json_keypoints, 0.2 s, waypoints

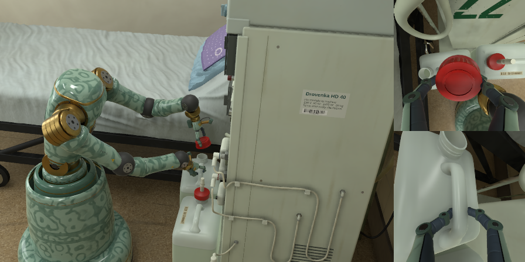R 509 195 283, 39 56 -73, 85 9 52, 12, tips 0 -10 96, 0 13 96. L 513 190 447, 31 -3 -95, -9 -100 0, 50, tips 0 30 96, 0 -31 97. Camera 701 -1324 1441, -12 84 -53, 99 15 3
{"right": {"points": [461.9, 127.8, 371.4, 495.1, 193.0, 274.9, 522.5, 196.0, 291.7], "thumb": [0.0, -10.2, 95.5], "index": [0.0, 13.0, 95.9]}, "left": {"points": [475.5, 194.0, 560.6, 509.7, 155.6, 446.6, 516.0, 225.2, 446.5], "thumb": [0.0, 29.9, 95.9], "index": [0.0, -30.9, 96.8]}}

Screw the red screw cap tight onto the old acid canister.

{"right": {"points": [461.6, 127.1, 373.7, 500.0, 192.9, 280.5, 517.0, 194.7, 290.9], "thumb": [0.0, 15.1, 77.0], "index": [0.0, -22.9, 67.0]}, "left": {"points": [475.6, 194.0, 560.5, 510.5, 163.0, 446.5, 515.5, 217.8, 446.4], "thumb": [0.0, -11.9, 74.0], "index": [0.0, 21.1, 54.8]}}
